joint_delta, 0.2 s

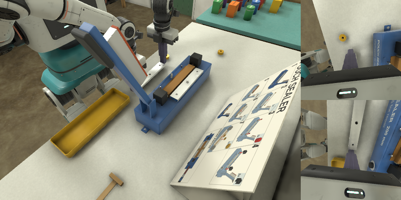R joints 125 -5 -123 102 -55 54 -10, 351 44 832, 1 -1 -100, 100 7 1, 0. L joints 117 63 -120 132 94 -78 -20, 336 257 833, 0 1 -100, 100 8 0, 0. Torso joints 269. Camera 804 -300 1385, -48 46 -75, 74 67 -6

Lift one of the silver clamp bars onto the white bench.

R489490489505488472512501 L480501488506475523507501
